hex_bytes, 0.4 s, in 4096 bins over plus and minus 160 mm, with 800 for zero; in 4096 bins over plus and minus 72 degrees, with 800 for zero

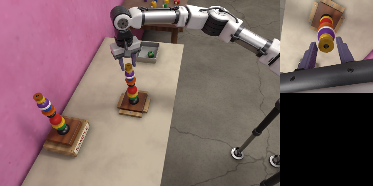R -91 588 624, 0 100 0, -91 0 -40, 41. Base. Camera 1612, -5 78 62, 100 7 0

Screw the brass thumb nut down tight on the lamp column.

8008008068018022C39FC800800800
